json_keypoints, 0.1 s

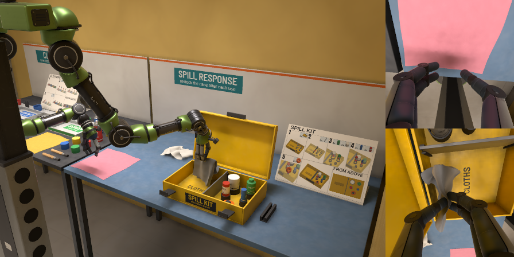R 567 -522 970, 0 0 -100, -100 0 0, 0, tips 0 -11 144, 12 3 146, -12 3 146. L 380 71 927, 0 0 -100, 0 -100 0, 40, tips 0 29 145, 12 -28 146, -12 -28 147. Base. Camera -718 -1299 1736, 78 51 -38, 54 -84 -1
{"right": {"points": [567.3, -522.7, 1089.6, 577.4, -522.4, 969.6, 557.4, -522.4, 969.6], "thumb": [0.0, -11.4, 144.3], "index": [11.5, 2.6, 145.6], "middle": [-11.5, 3.4, 146.2]}, "left": {"points": [379.7, 70.2, 1047.5, 379.5, 40.5, 927.4, 379.5, 100.7, 927.5], "thumb": [0.0, 29.1, 145.3], "index": [11.5, -28.1, 146.3], "middle": [-11.5, -28.2, 146.7]}, "base": [0.0, 0.0, 0.000]}

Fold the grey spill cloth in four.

{"right": {"points": [552.3, -522.1, 1070.4, 561.2, -522.2, 950.3, 541.2, -522.2, 950.5], "thumb": [0.0, 8.2, 134.7], "index": [11.5, -11.0, 138.7], "middle": [-11.5, -12.4, 138.4]}, "left": {"points": [379.7, 70.3, 1047.4, 379.6, 40.5, 927.4, 379.6, 100.6, 927.5], "thumb": [0.0, 29.4, 145.4], "index": [11.5, -29.1, 146.5], "middle": [-11.5, -29.1, 146.7]}, "base": [0.0, 0.1, 0.000]}
